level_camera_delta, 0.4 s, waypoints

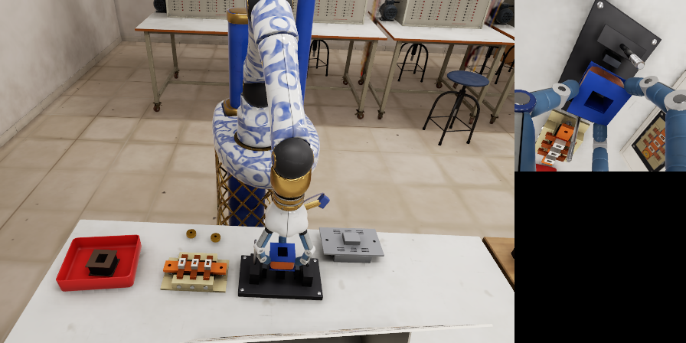R 73 605 529, 0 100 1, -4 1 -100, 57, tips 0 -33 146, 33 19 146, -33 19 146. Base. Camera 703, 2 59 81, 100 -3 0

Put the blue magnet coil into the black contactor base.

R499503501500500500486t500512496i476492492m524492492 B500500500
